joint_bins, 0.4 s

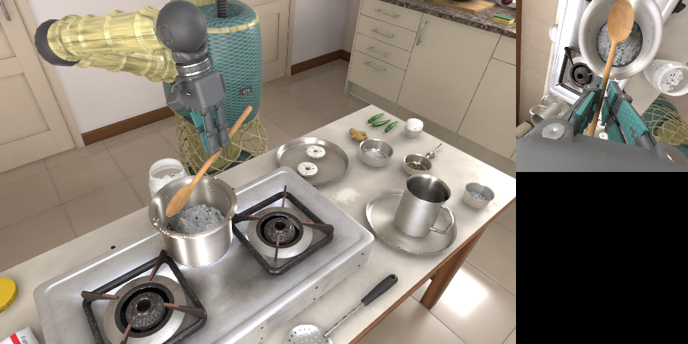R joints 143 55 54 83 117 91 104, 769 -465 351, 21 8 -97, -97 -13 -22, 11. Torso joints 420. Camera 1306 -748 785, -61 45 -65, 59 81 0

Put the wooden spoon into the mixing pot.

123 131 126 135 126 118 130 2 128
